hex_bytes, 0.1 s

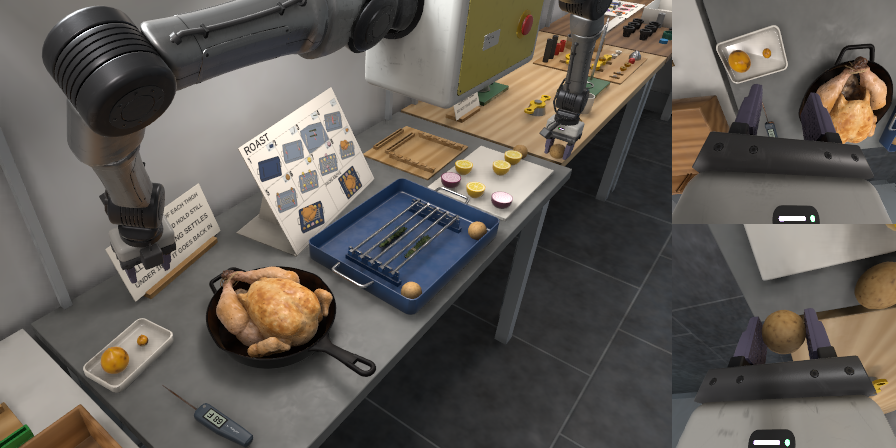R 683 819 1483, 0 100 1, -75 0 66, 47. L -344 645 747, -18 95 25, 82 0 58, 50. Base. Camera 875, 0 60 80, 100 0 0

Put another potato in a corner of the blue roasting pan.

8AC85A77E808800893830800800800800800800783800800800
